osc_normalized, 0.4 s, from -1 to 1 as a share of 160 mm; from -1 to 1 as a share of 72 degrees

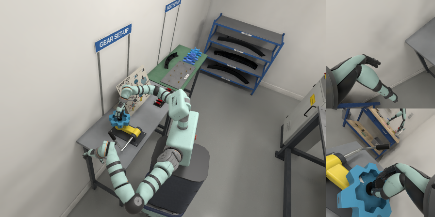R 508 -106 162, -1 0 -100, 23 97 0, 27, tips 13 20 104, 19 58 105, 4 61 105. L 478 333 245, 0 0 -100, -100 0 0, 81, tips 13 10 103, 18 -89 104, 3 -89 105. Base. Camera 98 860 1301, 8 -72 -69, -96 -25 15

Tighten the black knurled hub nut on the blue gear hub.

[-0.002, -0.019, -0.006, 0.002, -0.005, 0.369, 0.18, -0.004, -0.062, 0.007, 0.007, 0.052, 0.008, -0.001, 0.031, 0.006, -0.001, -0.002, 0.001, 0.000, 0.000, 0.000, -1.00, 0.000, 0.000, 0.000, 0.000, 0.000, 0.000, 0.000, 0.000, 0.000, 0.000, 0.000, 0.000]
